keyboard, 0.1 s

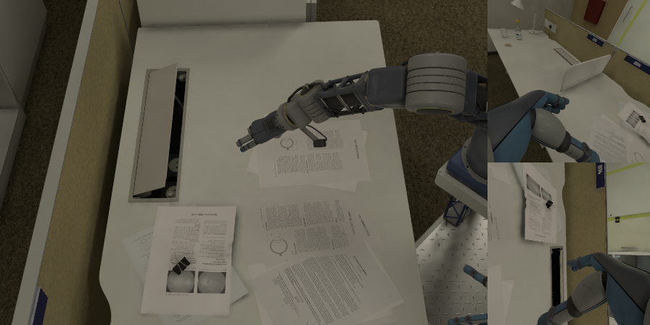R -25 1220 940, -21 87 45, -91 0 -41, 81, tips 13 -11 103, 20 88 105, 5 89 105, -9 34 56. L 333 1082 462, -69 53 49, 34 -35 87, 81, tips 13 10 103, 18 -89 104, 3 -89 105, -11 -90 102. Camera 2193, -4 81 58, 100 5 0

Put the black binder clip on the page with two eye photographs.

esc
